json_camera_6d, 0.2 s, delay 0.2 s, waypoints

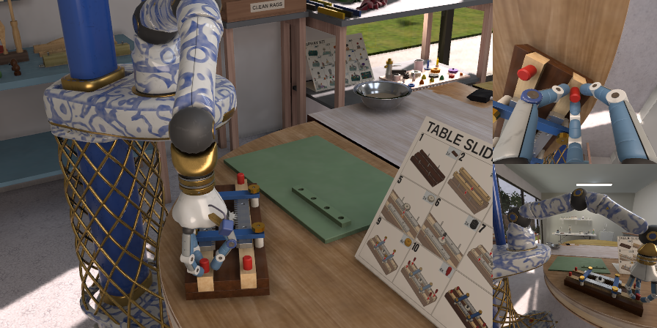R -74 174 1053, 5 91 42, -100 6 -2, 21, tips 0 -18 146, 16 9 146, -16 10 146. Base. Camera 1426, -4 -90 -42
{"arm": {"position": [-0.074, 0.174, 1.053], "rotation": [0.043, 0.418, -0.908, -0.998, 0.060, -0.020], "gripper": 0.021, "thumb": [0.000, -0.018, 0.146], "index": [0.016, 0.009, 0.146], "middle": [-0.016, 0.010, 0.146]}, "base": [0.000, 0.000, 0.000]}

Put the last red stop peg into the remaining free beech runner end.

{"arm": {"position": [-0.074, 0.160, 1.047], "rotation": [0.035, 0.427, -0.904, -0.999, 0.050, -0.015], "gripper": 0.023, "thumb": [0.000, -0.019, 0.146], "index": [0.016, 0.009, 0.146], "middle": [-0.017, 0.010, 0.146]}, "base": [0.000, 0.000, -0.001]}
